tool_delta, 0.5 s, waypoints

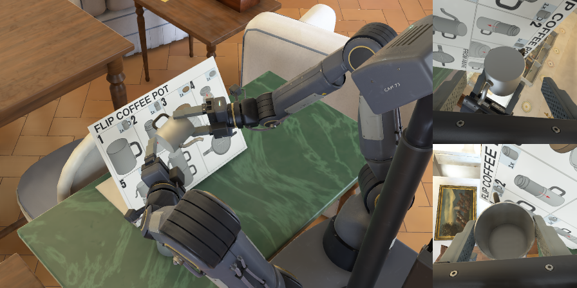R -82 882 942, -98 19 -3, 18 97 19, 69. L -116 885 828, -5 18 98, -50 -85 13, 94. Camera 1121, 0 71 70, 100 -1 0

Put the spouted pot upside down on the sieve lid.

R500500500500500500490 L500501571499500500500
